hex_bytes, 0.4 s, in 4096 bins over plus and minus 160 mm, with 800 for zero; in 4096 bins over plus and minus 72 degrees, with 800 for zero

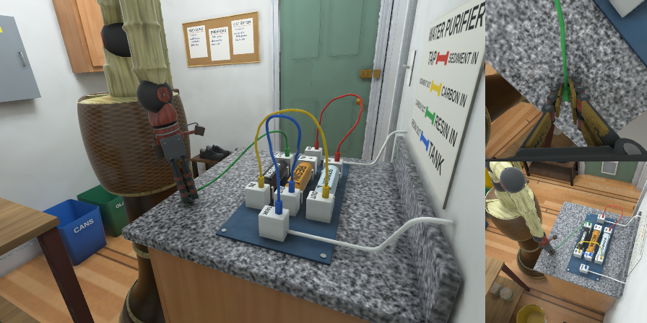R -174 326 625, 14 99 6, 39 0 -92, 14. Base. Camera 357, -2 36 93, 100 6 0

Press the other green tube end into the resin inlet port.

ACD80D5267FBA1D801FFA800800800
